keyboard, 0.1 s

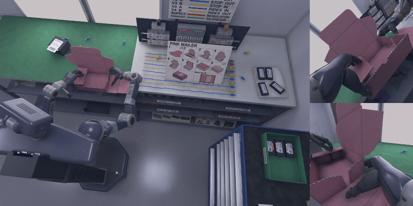R -346 1271 739, -73 67 -15, -40 -25 88, 96, tips 30 -12 122, 21 106 124, 4 107 125, -12 107 121, -28 105 102. L -558 1215 678, 14 93 35, -44 37 -82, 94, tips 15 9 124, 23 -98 127, 4 -101 125, -13 -101 122, -28 -100 104. Base. Camera 2140, -1 92 38, 100 1 0

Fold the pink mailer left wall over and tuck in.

R> x8 L> a1 f4 e1 j3 x5
